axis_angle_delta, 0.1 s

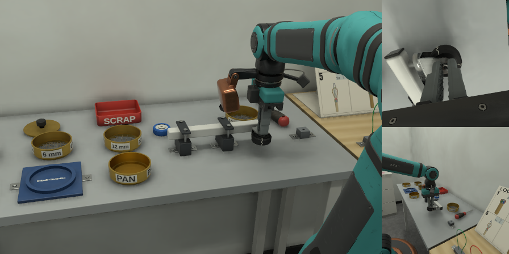R 399 54 79, 0 0 -100, -99 -15 0, 9. Camera -563 258 576, 89 -2 -46, -1 -100 2

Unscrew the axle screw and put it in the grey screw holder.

position: 0.0 0.1 0.0; rotation: 0.01 0.01 1.00 35.6; gripper: 0.0
